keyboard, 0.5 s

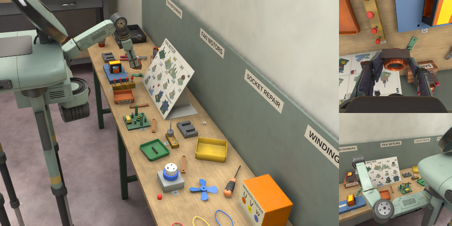R -170 895 1751, 26 96 12, -21 -6 98, 62. Base. Camera 1037, 2 58 82, 100 -3 0

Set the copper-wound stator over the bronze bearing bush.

> d11 r11 s83 k3 e19 j2 x10
